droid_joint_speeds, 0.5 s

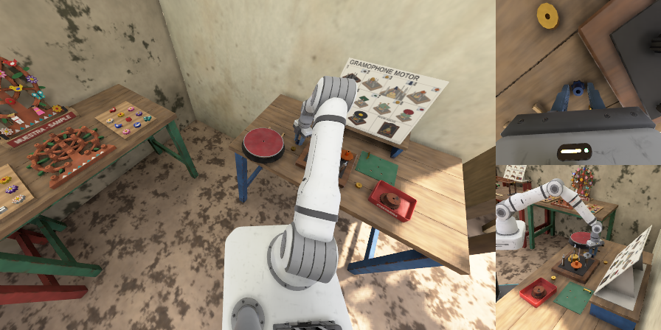R joints 16 57 78 0 45 51, 677 -181 21, -1 0 -100, -92 -40 1, 34. Torso joints 539. Base. Camera -3 147 740, 58 -2 -81, -4 -100 0

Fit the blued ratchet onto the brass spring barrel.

[0.00, 0.00, 0.00, 0.00, 0.00, 0.00, 1.00, 0.000, 0.000, 0.000, 0.000]
